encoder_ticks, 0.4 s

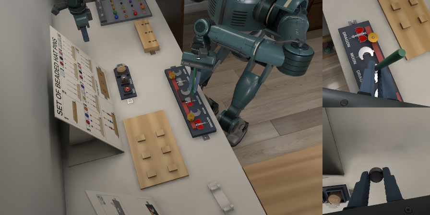R joints 110 46 -106 60 -77 95 -143, 564 -390 119, 1 0 -100, -41 -91 0, 24. L joints 103 30 -95 117 -112 100 -69, 469 121 102, 52 26 -82, 45 -89 1, 7. Torso joints 248. Base. Camera 1025 535 843, -43 -45 -78, -70 72 -3
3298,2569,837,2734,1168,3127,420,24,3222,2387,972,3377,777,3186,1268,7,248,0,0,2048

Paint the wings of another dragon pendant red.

3298,2569,837,2734,1168,3127,420,17,3222,2385,971,3379,779,3189,1270,0,248,0,0,2048
